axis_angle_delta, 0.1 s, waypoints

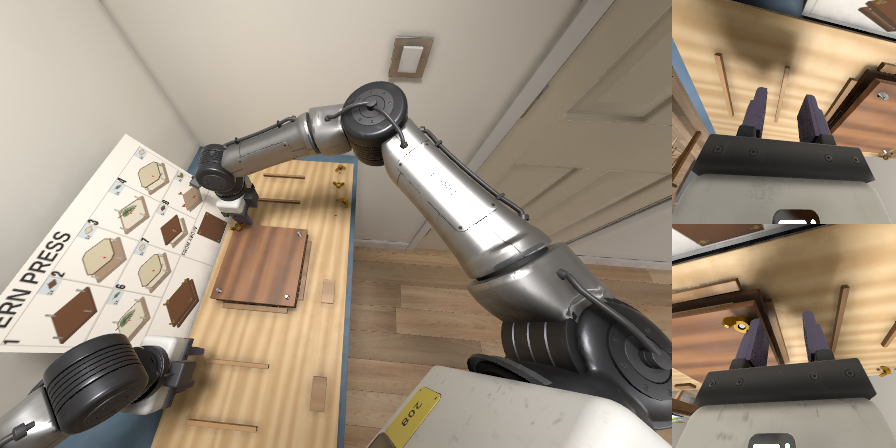R 613 -64 80, 0 0 -100, 70 -71 0, 44. L 363 193 113, 0 0 -100, 71 -71 0, 40. Base. Camera 210 -42 605, 36 -31 -88, -65 -76 0

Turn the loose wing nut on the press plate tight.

right position: -2.3 -0.2 0.0; rotation: 0.65 -0.51 0.57 0.6
left position: 0.0 0.0 0.0; rotation: 0.72 -0.69 0.08 0.5
base: 0.0 -0.1 0.0
